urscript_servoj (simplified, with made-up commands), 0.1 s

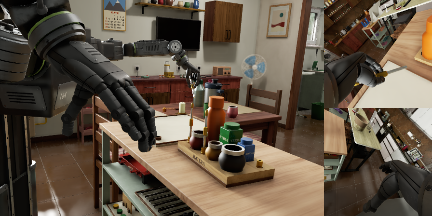R joints 71 115 -56 133 87 -64 36, 355 -422 314, 2 1 -100, 98 -18 2, 81, tips 13 -17 100, 18 95 101, 3 95 102, -10 96 99, -24 93 82. L joints 100 93 -95 75 100 -58 -7, 450 625 243, 2 -12 -99, -98 -21 0, 10, tips 13 -26 104, 20 -48 106, 6 -49 105, -8 -34 48, -18 -35 43. Torso joints 797. Base. Camera 458 -749 426, -11 97 -21, 99 12 4
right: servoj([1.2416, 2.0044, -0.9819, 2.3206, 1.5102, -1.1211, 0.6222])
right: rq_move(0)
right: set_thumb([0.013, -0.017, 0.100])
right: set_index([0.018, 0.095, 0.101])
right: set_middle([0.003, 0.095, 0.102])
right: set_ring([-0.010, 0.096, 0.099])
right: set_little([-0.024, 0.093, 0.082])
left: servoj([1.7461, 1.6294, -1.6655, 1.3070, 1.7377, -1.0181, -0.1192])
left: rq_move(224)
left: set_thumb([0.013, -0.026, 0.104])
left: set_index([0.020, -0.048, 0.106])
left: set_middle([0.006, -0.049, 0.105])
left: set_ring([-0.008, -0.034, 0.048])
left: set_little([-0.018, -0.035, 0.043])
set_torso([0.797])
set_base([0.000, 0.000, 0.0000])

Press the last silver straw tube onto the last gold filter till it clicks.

right: servoj([1.2420, 2.0051, -0.9827, 2.3204, 1.5110, -1.1199, 0.6212])
right: set_thumb([0.013, -0.017, 0.099])
right: set_index([0.018, 0.095, 0.100])
right: set_middle([0.003, 0.096, 0.102])
right: set_ring([-0.010, 0.095, 0.099])
left: servoj([1.7371, 1.4651, -1.6396, 1.3325, 1.5820, -1.0215, -0.0653])
left: rq_move(255)
left: set_thumb([0.014, -0.039, 0.100])
left: set_index([0.019, -0.041, 0.104])
left: set_middle([0.005, -0.043, 0.103])
set_base([0.000, 0.000, -0.0002])
